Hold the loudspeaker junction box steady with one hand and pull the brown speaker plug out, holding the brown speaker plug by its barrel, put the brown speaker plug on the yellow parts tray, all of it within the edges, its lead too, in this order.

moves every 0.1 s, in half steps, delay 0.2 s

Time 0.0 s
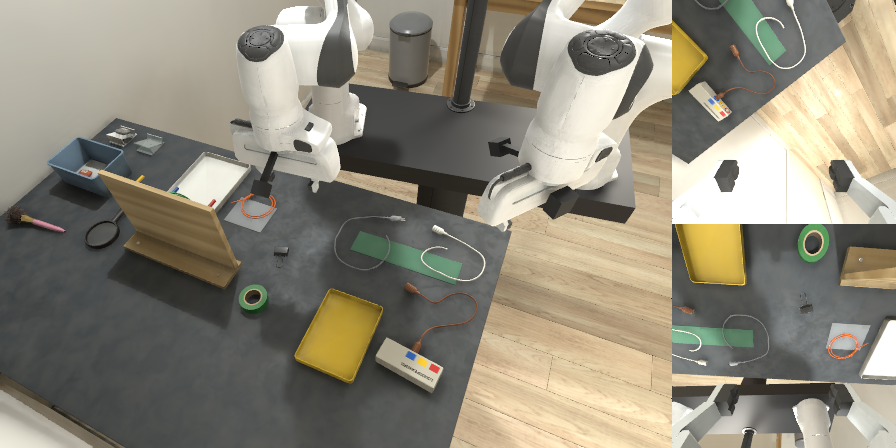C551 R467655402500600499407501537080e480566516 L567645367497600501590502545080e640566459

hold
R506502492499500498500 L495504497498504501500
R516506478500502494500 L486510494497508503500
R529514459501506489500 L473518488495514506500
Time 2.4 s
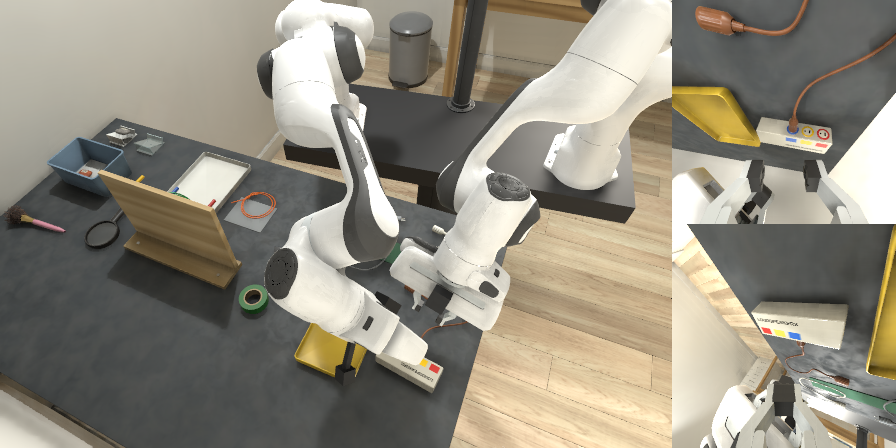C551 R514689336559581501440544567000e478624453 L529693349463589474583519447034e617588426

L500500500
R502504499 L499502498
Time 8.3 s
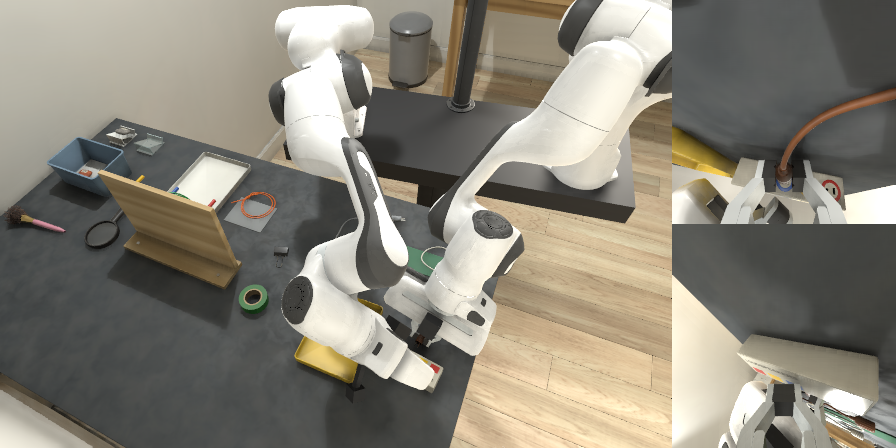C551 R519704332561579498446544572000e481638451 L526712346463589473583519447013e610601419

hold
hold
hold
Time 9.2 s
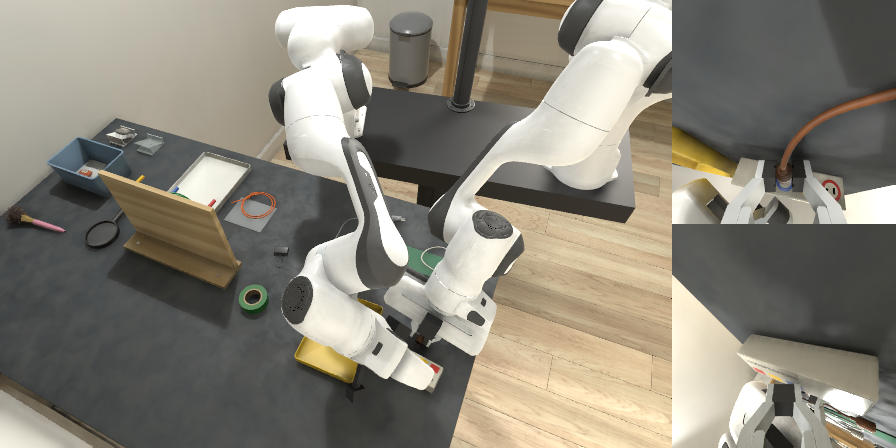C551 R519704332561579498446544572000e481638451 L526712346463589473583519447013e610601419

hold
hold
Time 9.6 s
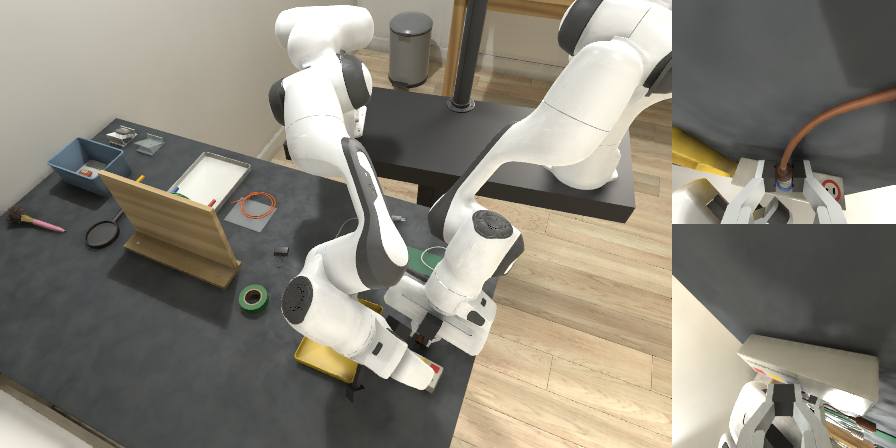C551 R519704332561579498446544572000e481638451 L526712346463589473583519447013e610601419

hold
hold
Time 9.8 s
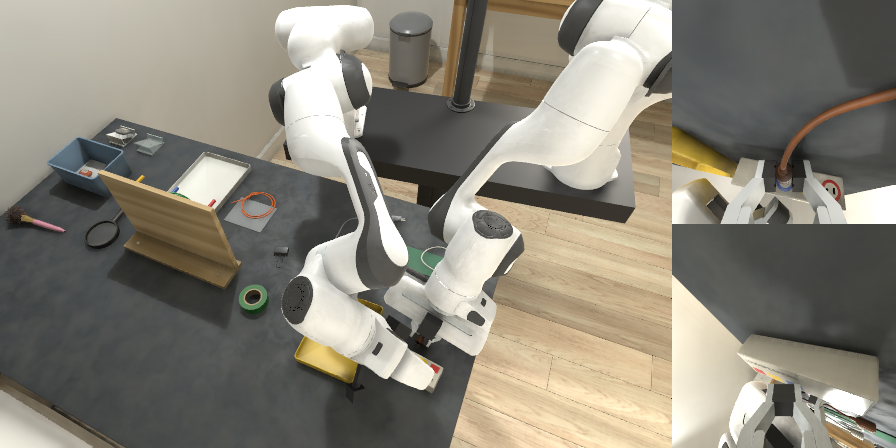C551 R519704332561579498446544572000e481638451 L526712346463589473583519447013e610601419

hold
hold
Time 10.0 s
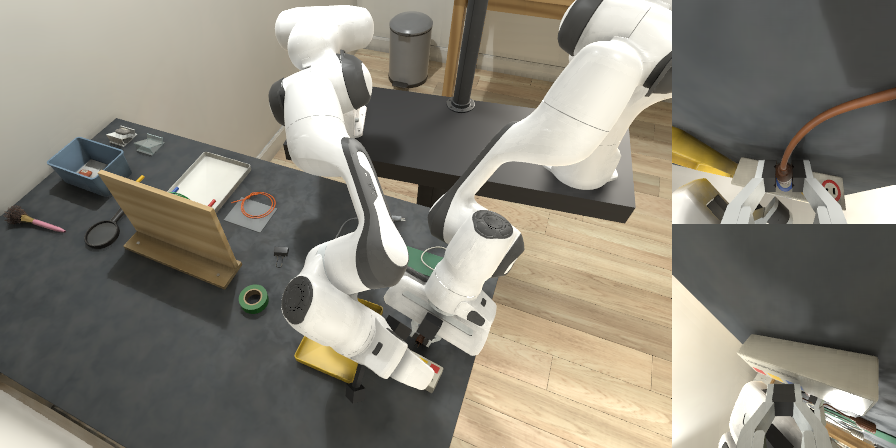C551 R519704332561579498446544572000e481638451 L526712346463589473583519447013e610601419

hold
hold
hold
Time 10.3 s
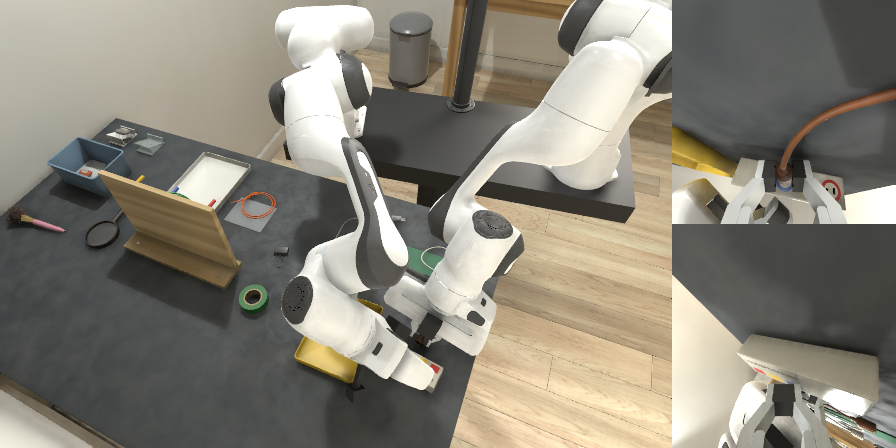C551 R519704332561579498446544572000e481638451 L526712346463589473583519447013e610601419

hold
hold
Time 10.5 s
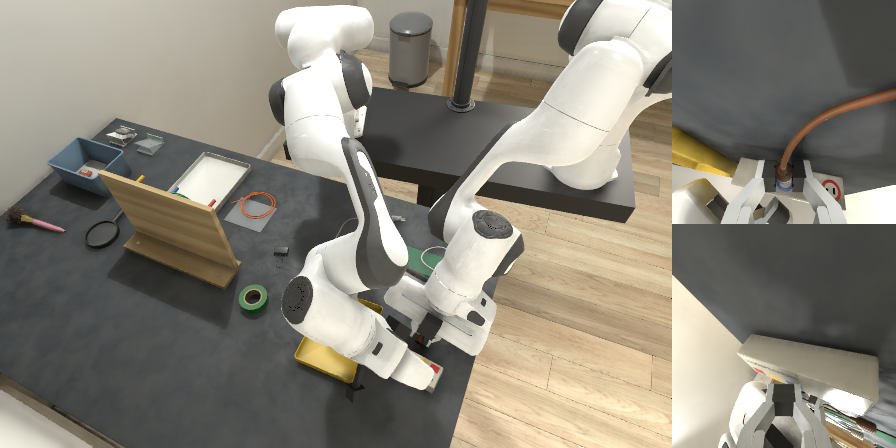C551 R519704332561579498446544572000e481638451 L526712346463589473583519447013e610601419

hold
hold
hold
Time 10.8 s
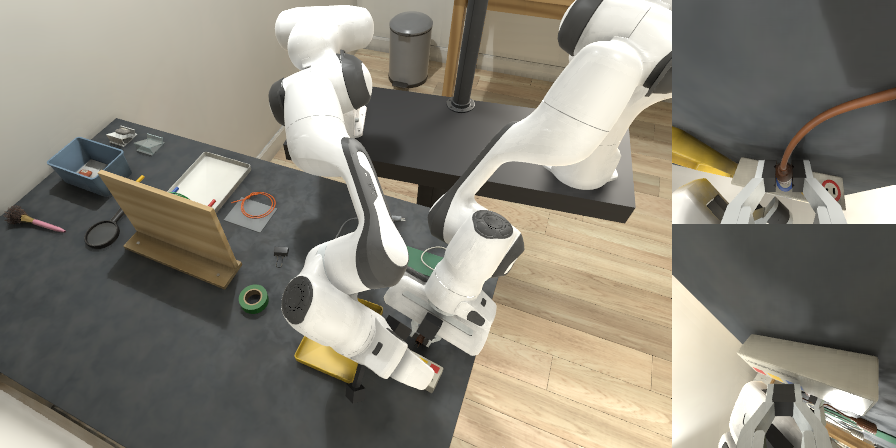C551 R519704332561579498446544572000e481638451 L526712346463589473583519447013e610601419

hold
hold
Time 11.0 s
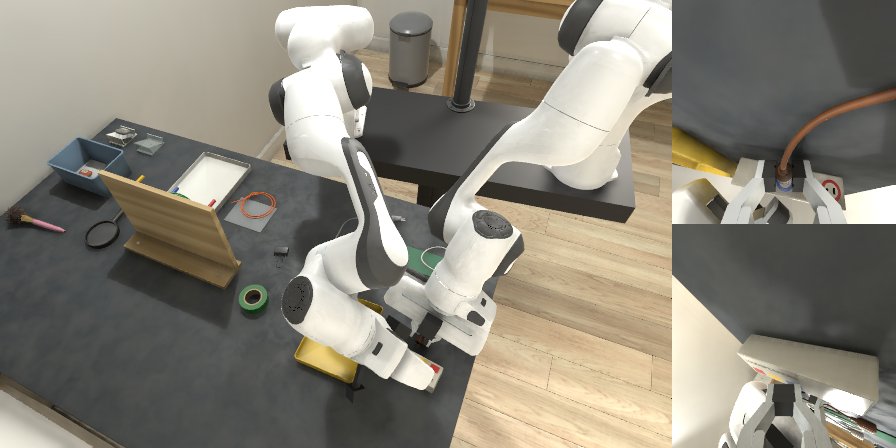C551 R519704332561579498446544572000e481638451 L526712346463589473583519447013e610601419

hold
hold
hold
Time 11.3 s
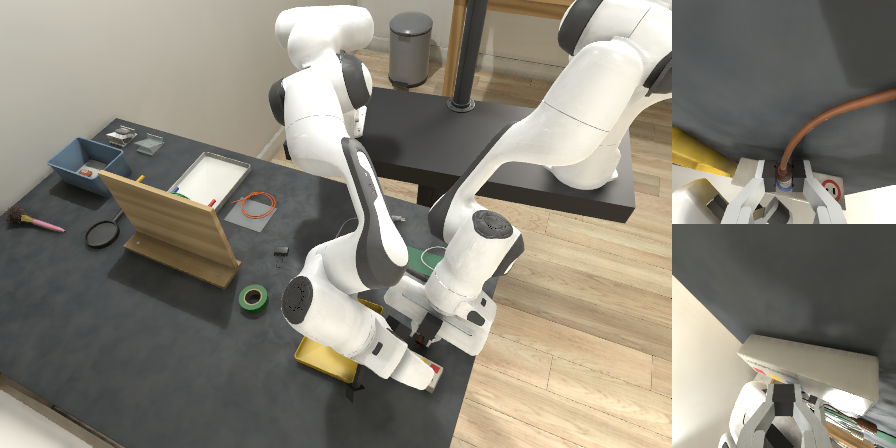C551 R519704332561579498446544572000e481638451 L526712346463589473583519447013e610601419

R499502503500500500500 L502494508501504502500
R499470504 L504484518501510502500
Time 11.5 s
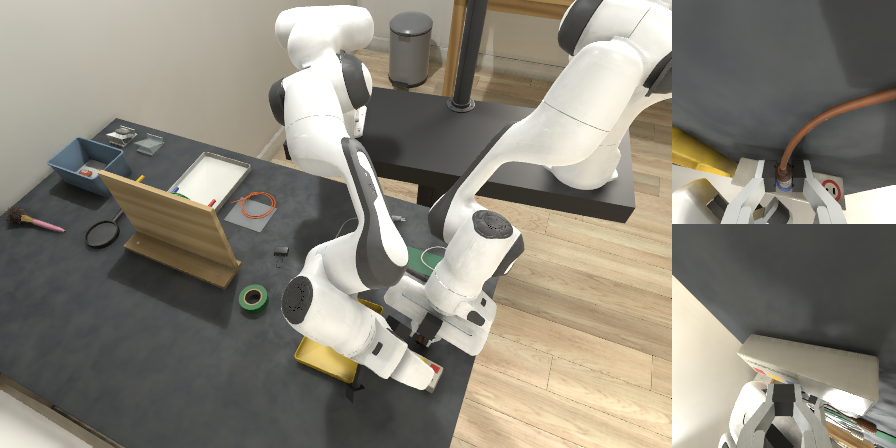C551 R519704332561579498446544572000e481638451 L526712346463589473583519447013e610601419

R489450518501504502500 L503472524498514501500
R475446535499508504500e486382528 L498462528498516501500
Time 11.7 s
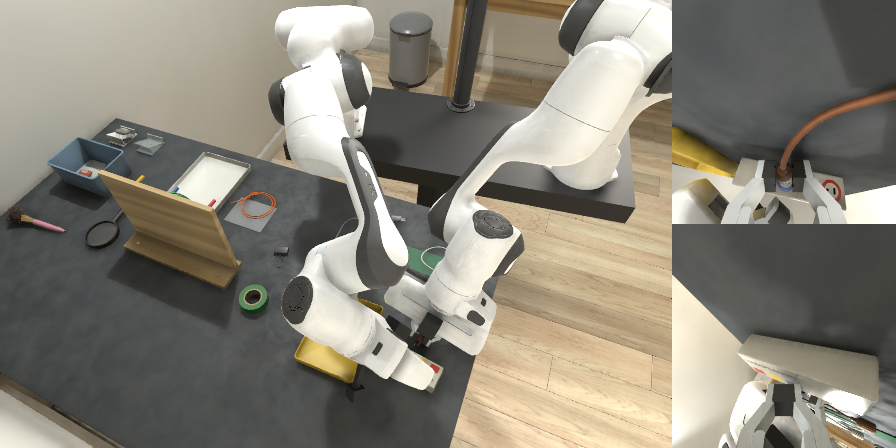C551 R519704332561579498446543572000e481635451 L526711347462589474582519445013e612599419

R462466558501512508500 L499452530498518501500
R459478576501514510500 L497438530499522503500
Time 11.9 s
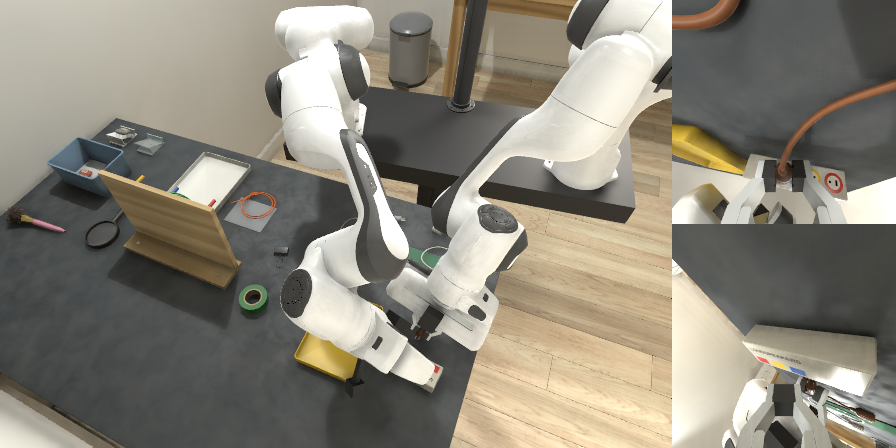C551 R517697335560580496447543573000e479623454 L527708350460588475578519441013e615596420

R449478585501516510500 L489424531501524502500
R448478588504516511500 L484412530501524502500
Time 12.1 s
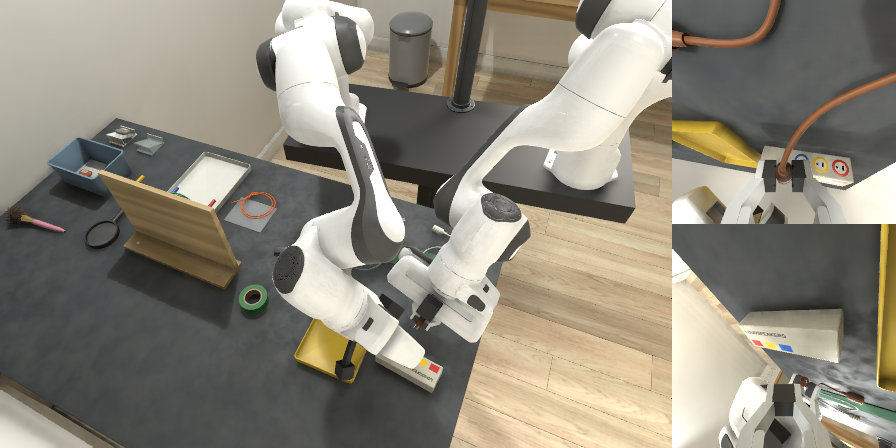C551 R514695342558581494449542575000e477609459 L526702353458588477574518435013e619592421

R451482589504516511500 L480408529501524502500
R451480589504516511500 L477406528501522502500
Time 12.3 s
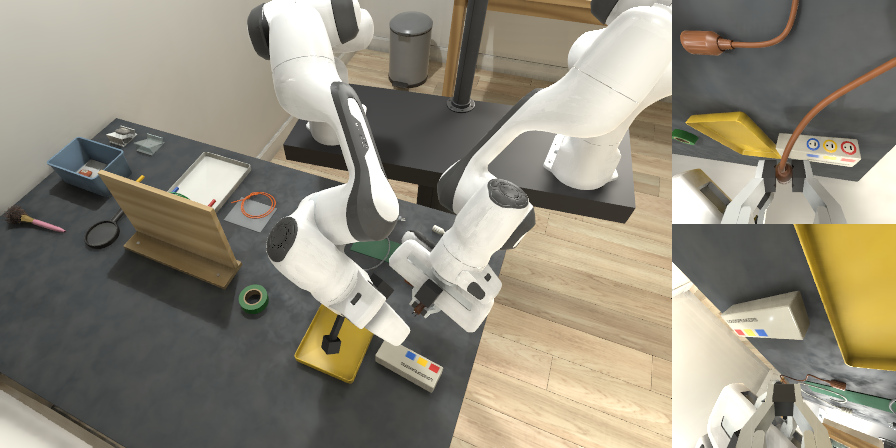C551 R509693349555583490452541578000e476603463 L525696355456587480569519430013e621590422

R448480588504516511500 L474410525501520502500
R450480587504516511500 L474414525499518503500
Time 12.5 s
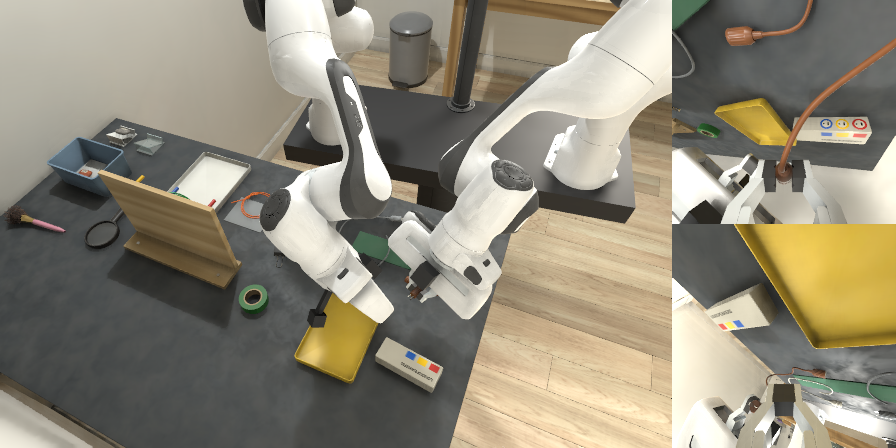C551 R502690361550585487457538582000e475589474 L523683360453587484561519423013e627584425

R452480587504516511500 L474422523499514503500
R450482587504516511510 L471426522501512502500
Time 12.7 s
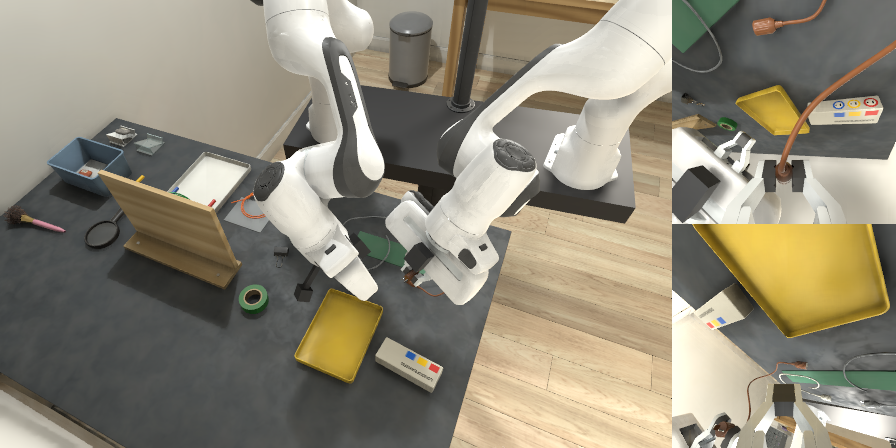C551 R496688370546587484461536585000e476582482 L520674362451587487555519418013e630581428

R449482585503518510508 L469432520501512502500
R452482587501520510514 L470436518501510502500
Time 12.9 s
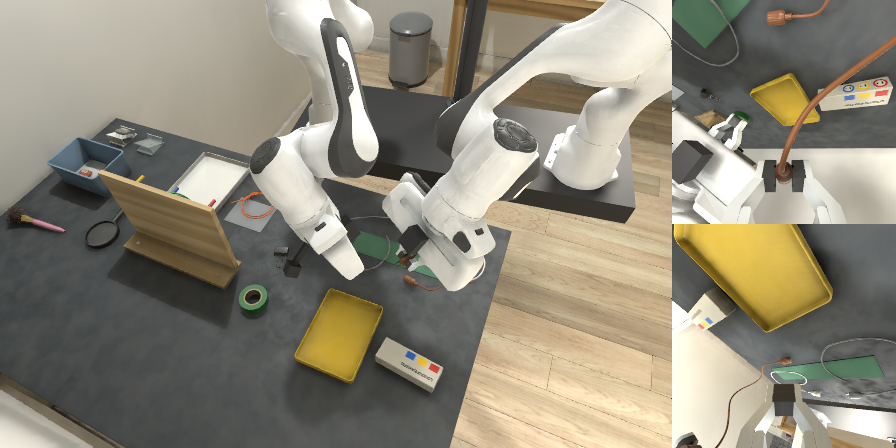C551 R491685380541589481465534587000e477576490 L517665365450586489551519416013e631579431

R450482587500522513500 L470440518500508500500
R449482585500524513522 L469444516498508501500
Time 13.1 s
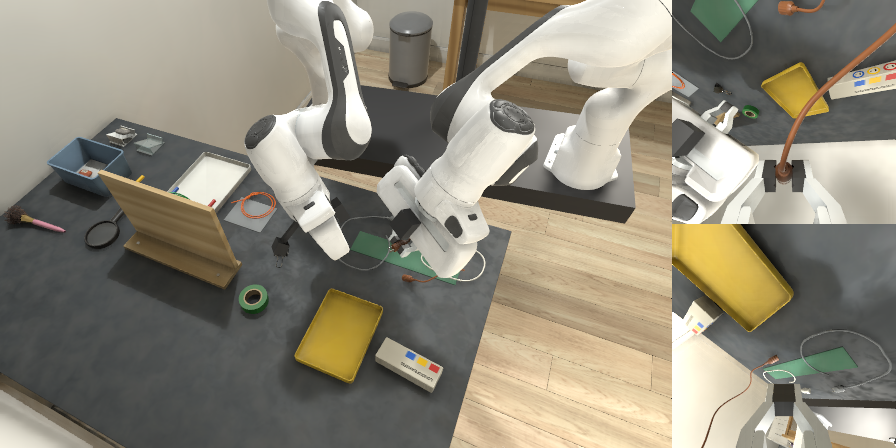C551 R485684389537590478471533590000e478571499 L513658367449586492547519414013e631578432

R449484585499524511500 L467446515499510503500
R449484585499524511524 L468448510501510502500
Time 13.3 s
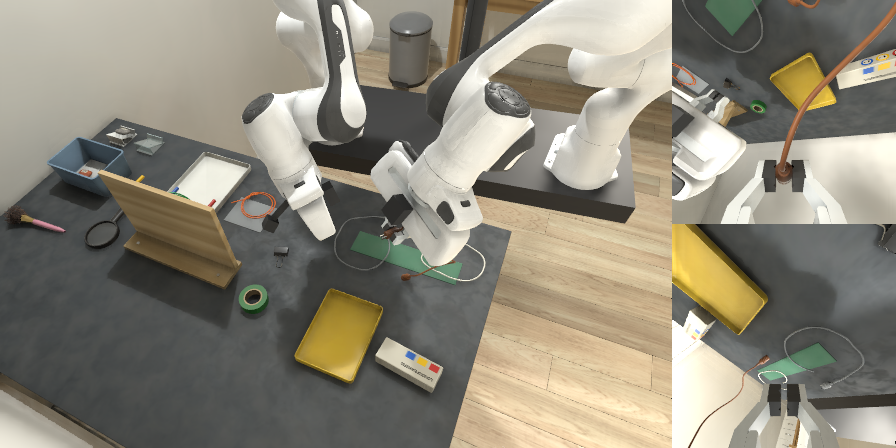C551 R479682399530592475477533592006e479568508 L510652369449586493544519412013e630577434

R449484585499526511500 L468452504501512502500
R449482585497526511507 L465454501499514503500
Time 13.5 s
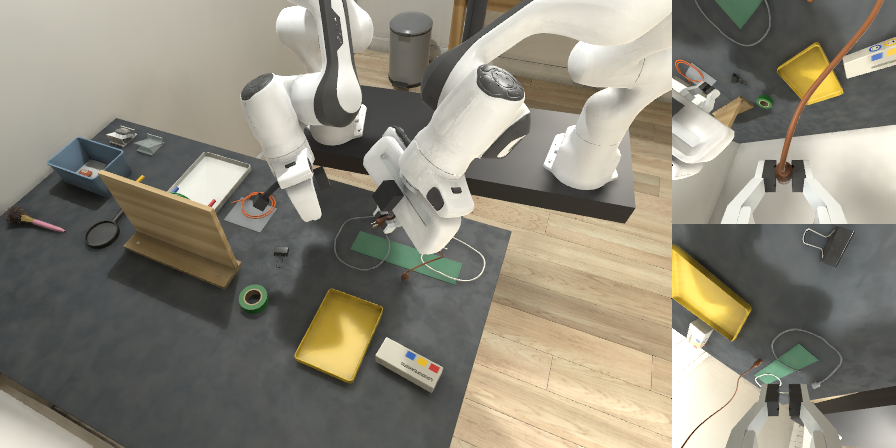C551 R475680406526592472483533593019e480566512 L507647370448585494541519411013e630577434

R453484582497524511500 L462456493499516503500
R456486575499522509503 L460460487501518502500
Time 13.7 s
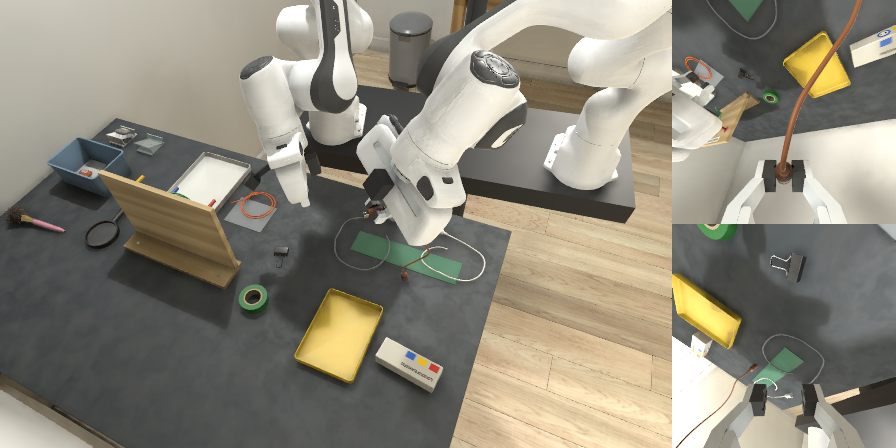C551 R468678418518593467493534594037e483564527 L503641371448585497536519409013e628579433

R466490557501518508500 L459464482501518504500
R475492539500512506500 L457468478499520504500
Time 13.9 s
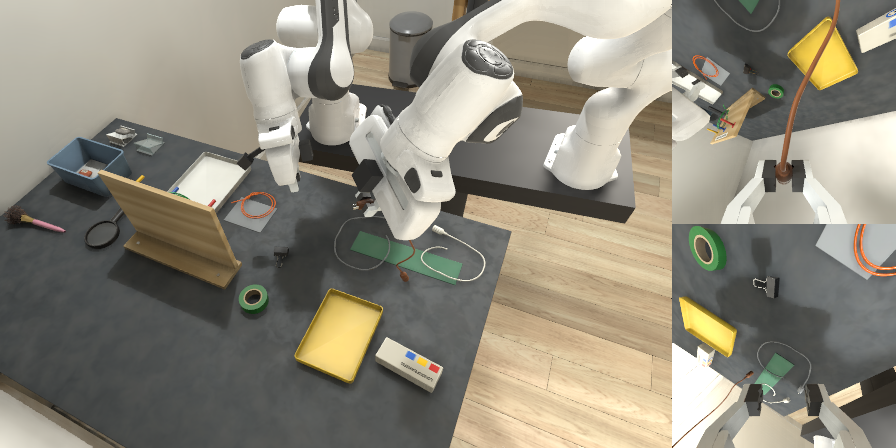C551 R464676425512593465499535594037e485564532 L500637370447585499532519407013e627580431

R486494521501506504500 L454472475499520504500
L454480473501518502500
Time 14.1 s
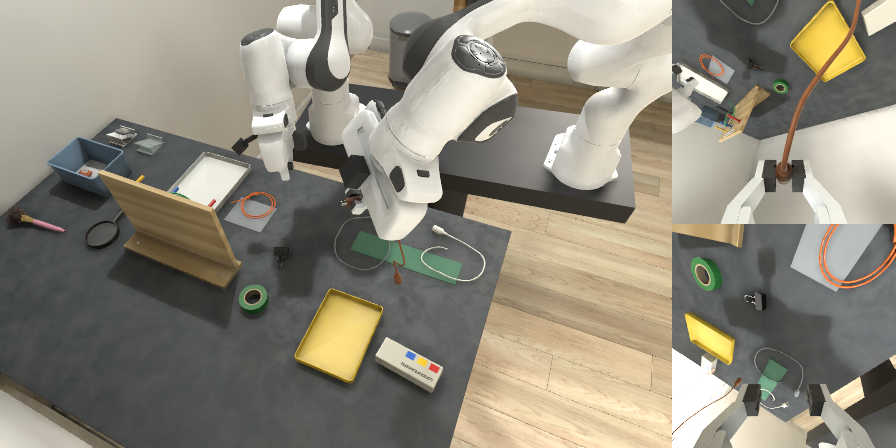C551 R459675433506593464505536593040e488565541 L494632368446584504523519405013e623586426

L457488476499518503500
L462494480499518504500
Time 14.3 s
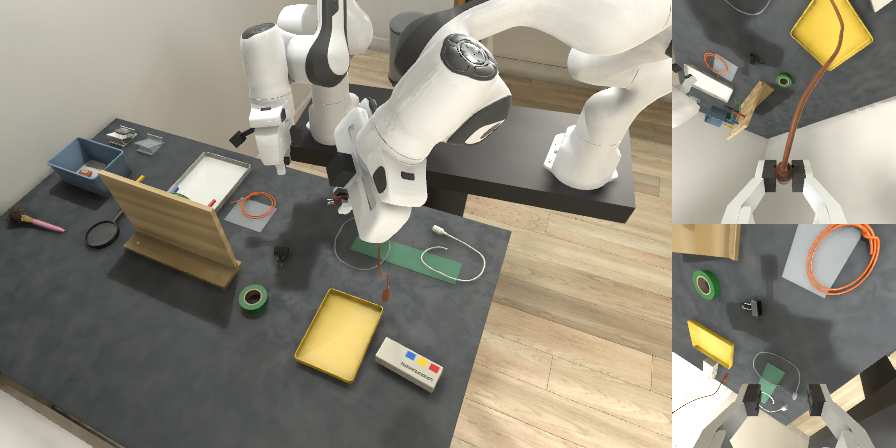C551 R457674435505593463507536593040e489565542 L489629365446584508515519403013e618592422

R500500500 L472502486499514504500
L481510491499512504500
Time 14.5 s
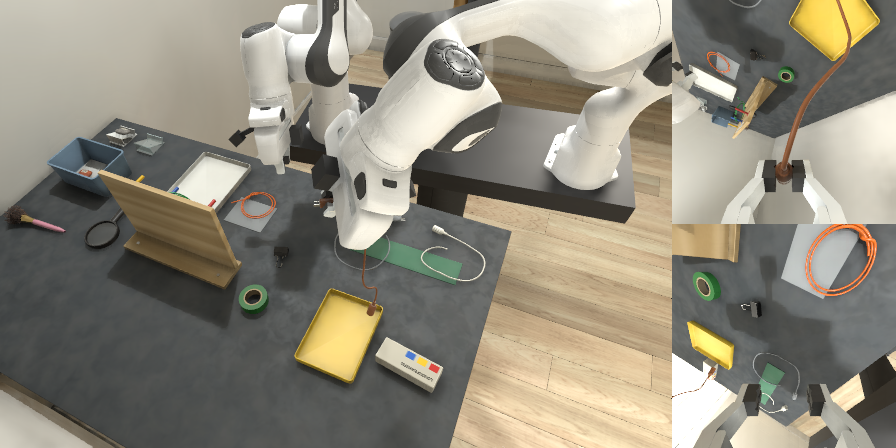C551 R458675435505593464507536593040e489565542 L485628362446583512508519402013e613598419

L489514497501510502500
L494514500501508502500
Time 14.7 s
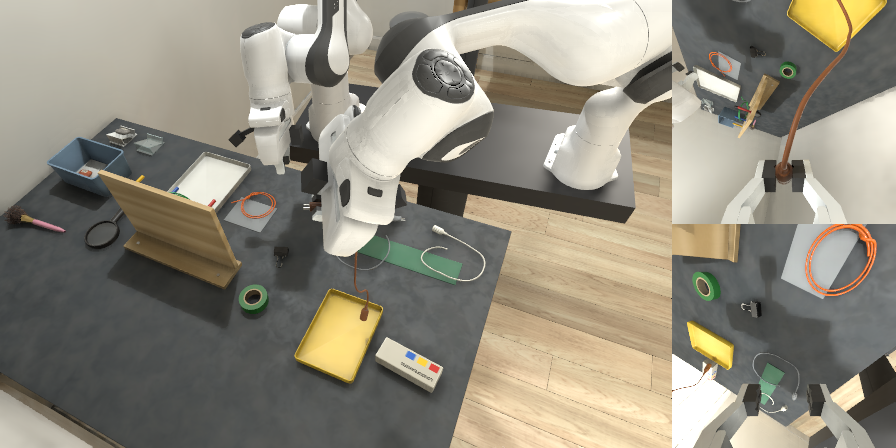C551 R458675434505593464507536593040e489565542 L483628361446583514503519402013e611600419

L497508499
hold
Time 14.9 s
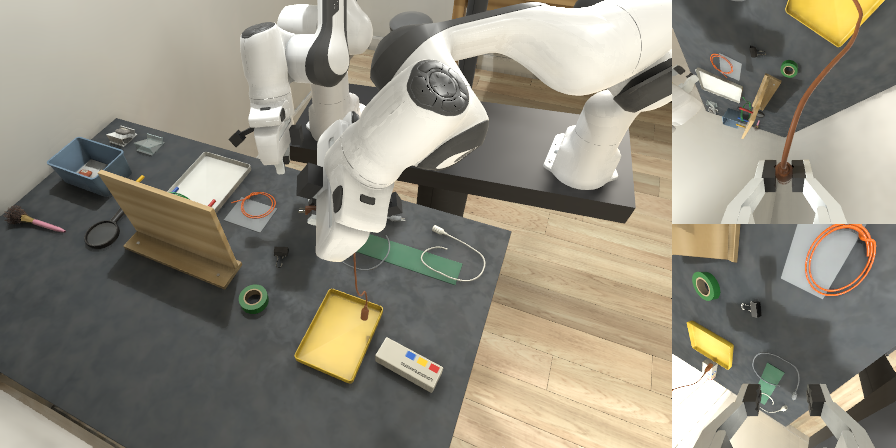C551 R458675434505593464507536593040e489565542 L481630361446582517498519402013e609604418

hold
hold
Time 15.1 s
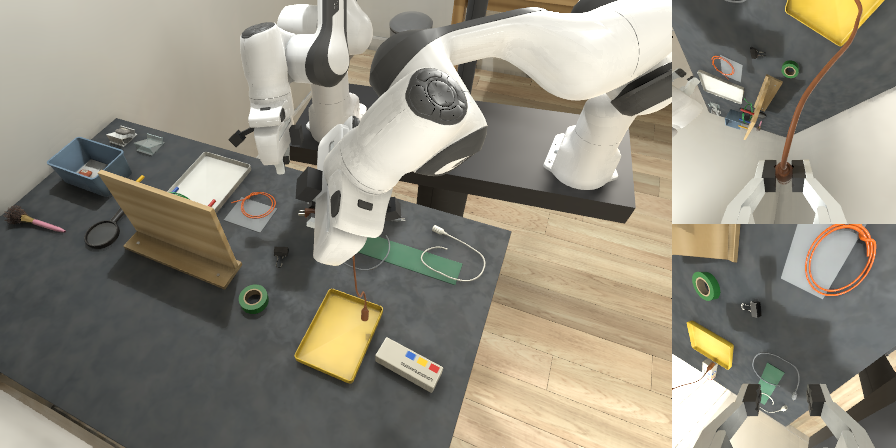C551 R458675435505593464507536593040e489565542 L481631361445582518497519402013e609604418

L500500500
L500500500500502500500
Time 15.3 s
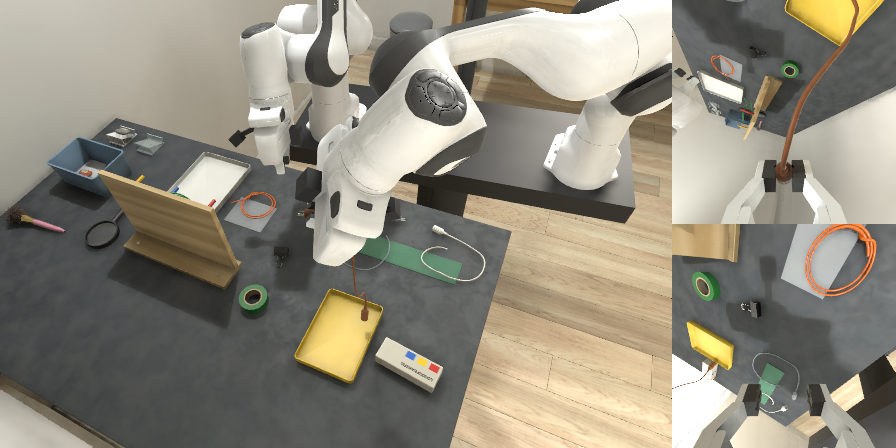C551 R458675435505593464507536593040e489565542 L481631361445582518497519402013e609604418

hold
hold
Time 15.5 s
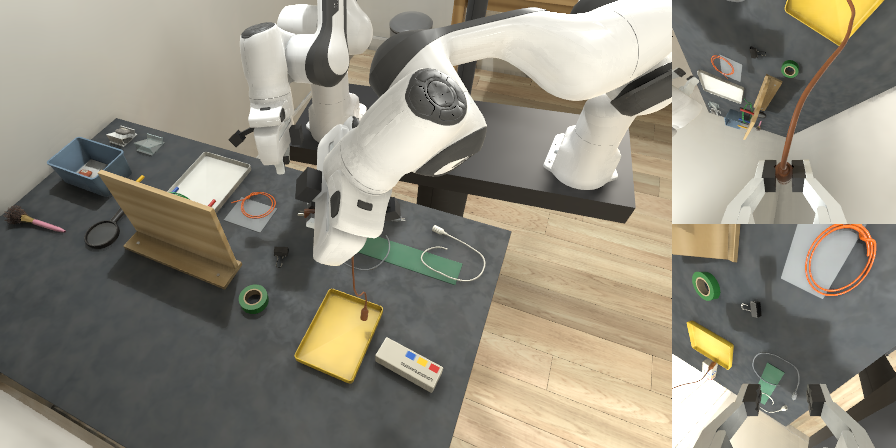C551 R458675435505593464507536593040e489565542 L481631361445582517497519402013e609604418

hold
hold
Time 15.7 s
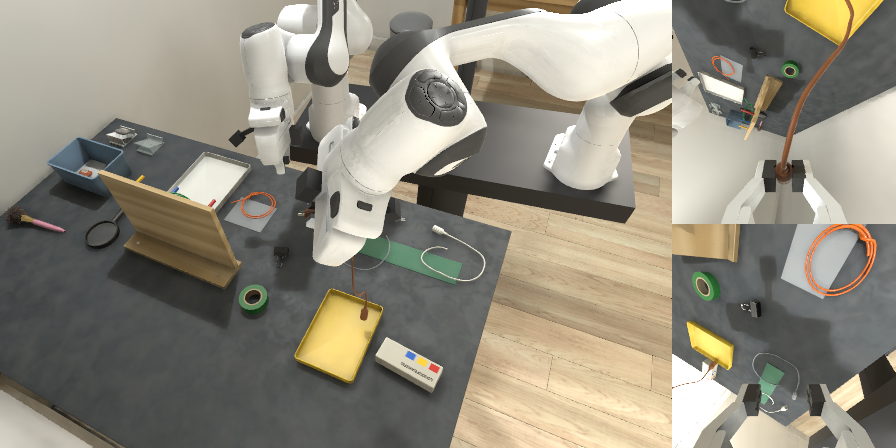C551 R458675434505593464507536593040e489565542 L481631361445582518496519402013e608604417

hold
hold
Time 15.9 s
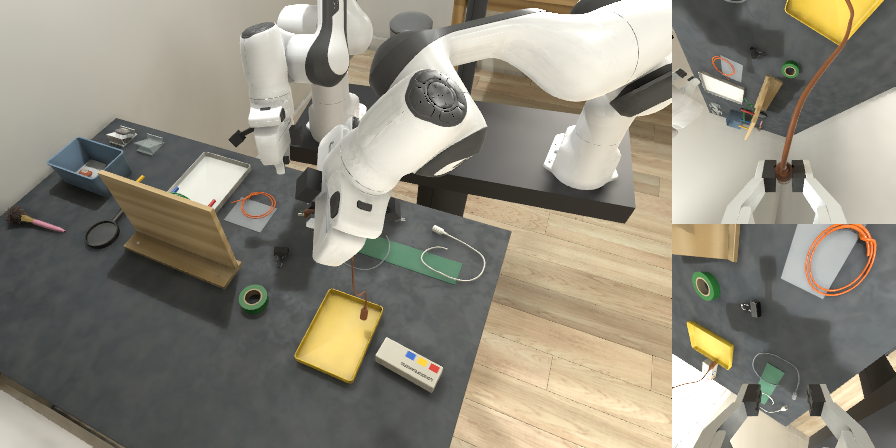C551 R458675434505593464507536593040e489565542 L481631361445582518496519402013e608604417

hold
hold
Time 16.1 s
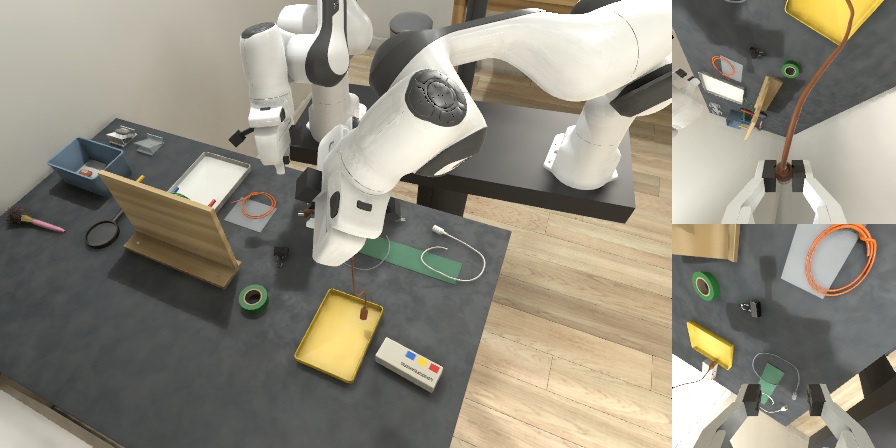C551 R458675435505593464507536593040e489565542 L481631361445582518496519402013e608604417

hold
L497520503504502499500
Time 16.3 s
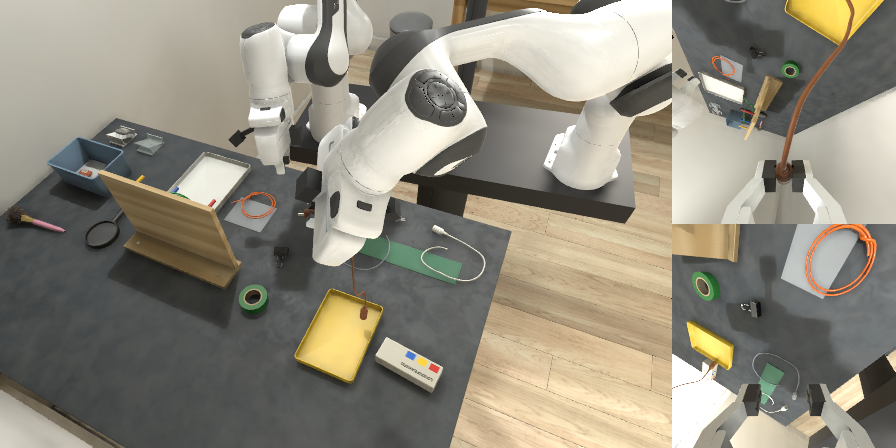C551 R458675434505593464507536593040e489565542 L481631361445582518496519402013e608604417

L494544508506506498500
L490564509508508499500
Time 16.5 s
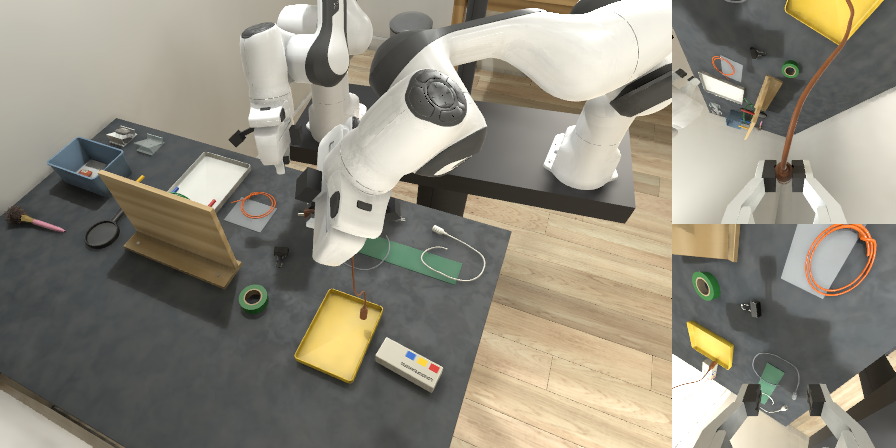C551 R458675435505593464507536593040e489565542 L481631361445582518496519402013e608605417

L487568511511508501500
L480570510510506499500
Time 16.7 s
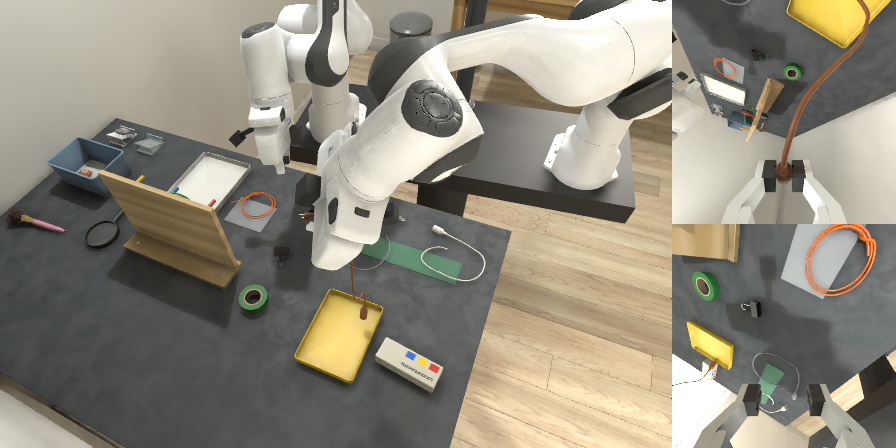C551 R458675434505593464507536593040e489565542 L480635361446582521494521402013e608606417

L477572514508504498500
L473568513
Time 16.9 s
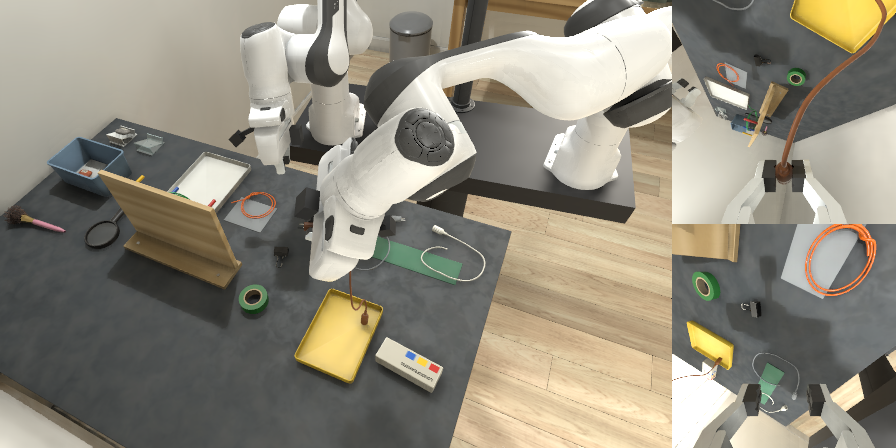C551 R458675434505593464507536593040e489565542 L478644363447580527491526404013e605612415

L471564509
L471562509499498498500
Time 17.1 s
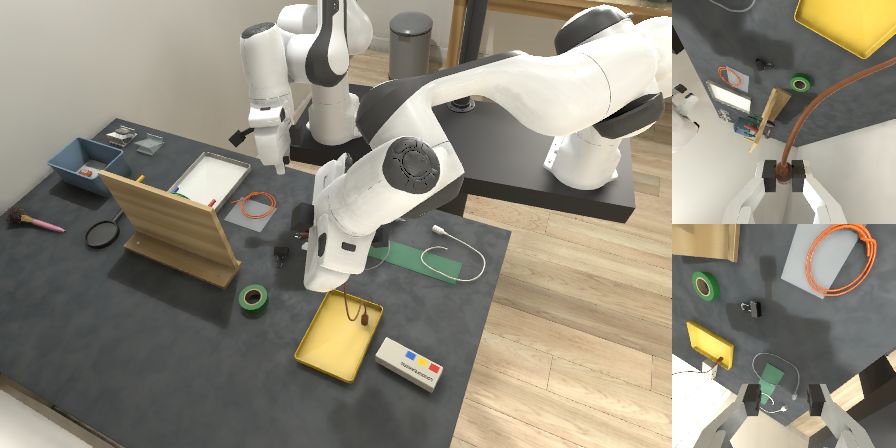C551 R458675435505593464507536593040e489565542 L476652364448580529490528405013e602616415

L475560508499496498500
L480560504
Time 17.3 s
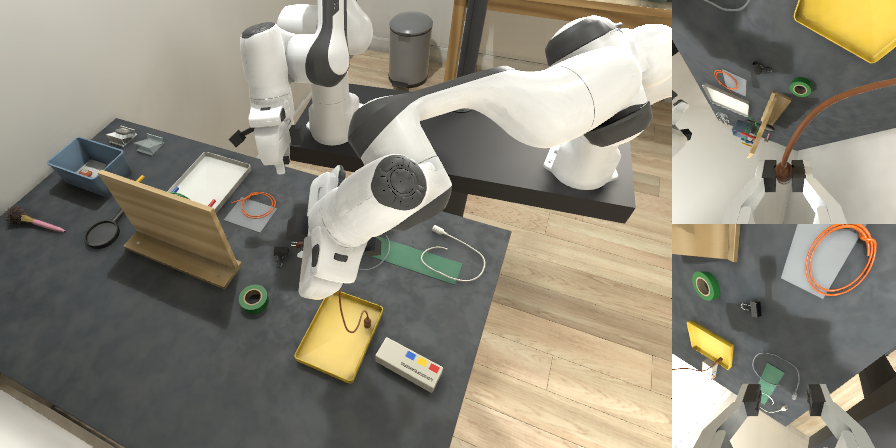C551 R458675434505593464507536593040e489565542 L472659365448580529490528405013e599620416

L486562502499498498500
L493560504499498498500
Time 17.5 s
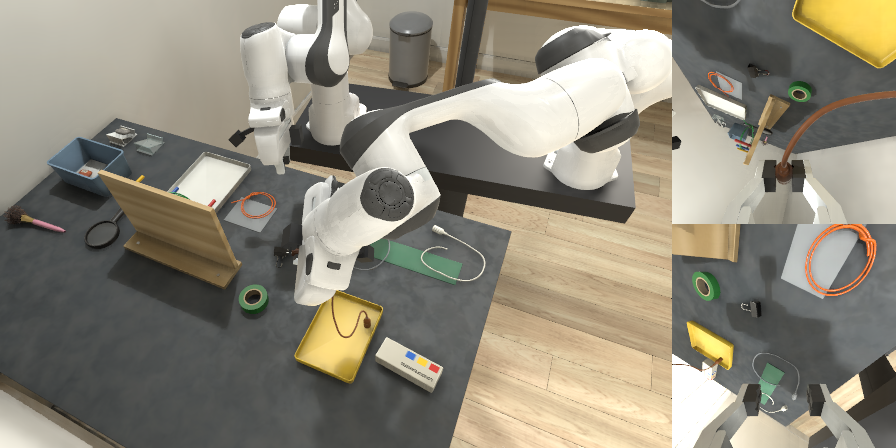C551 R458675435505593464507536593040e489565542 L470664366449581529491528405013e598622416

L497558505499498498500
L505558503499498498500
